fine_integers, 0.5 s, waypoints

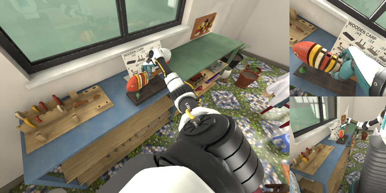R 547 -531 190, 1 21 -98, 100 -7 -1, 32, tips 14 13 124, 14 76 125, 6 45 63, -10 42 56, -22 42 51. Base. Head -43 49. Camera 49 -59 740, 48 -44 -76, -68 -73 0
54689,-53135,19009,-21773,-20371,-2237,3218,1435,1308,12441,1445,7563,12529,640,4489,6308,-969,4204,5599,-2194,4223,5081,0,0,0,-7504,8552

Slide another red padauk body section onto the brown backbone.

54429,-53085,23674,-21776,-20372,-2237,5244,1469,56,12446,1445,9224,12528,640,4422,7094,-962,4066,6210,-2147,4060,5492,-16,-13,-4,-7502,8551
